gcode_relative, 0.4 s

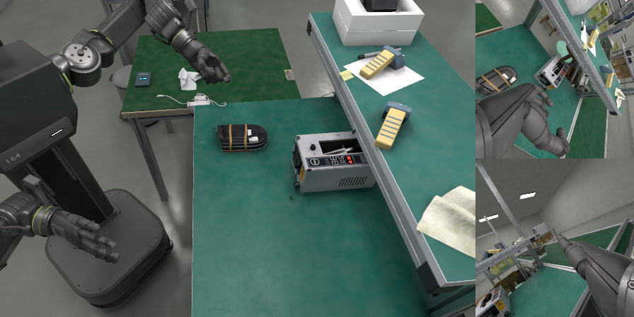R 477 0 229, 38 89 -24, 92 -35 17, 24, tips 47 87 63, 22 118 84, 4 128 86, -15 122 82, -33 101 74. L 449 359 358, 86 -48 -14, -27 -67 69, 27, tips 13 -11 91, 14 -65 91, 5 -36 62, -9 -34 55, -18 -33 50. Camera 875 -66 785, -42 48 -77, 76 65 -2

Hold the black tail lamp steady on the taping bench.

T1 G91 G1 X-26.8 Y69.6 Z-22.8 A-10.8 B-5.7 C10.8 S23.9
T2 G91 G1 X27.2 Y-38.9 Z31.2 A-24.5 B-6.1 C-10.0 S9.3
T2 M100 (thumb) 0.7 -8.1 0.6
T2 M100 (index) 0.6 6.7 -0.1
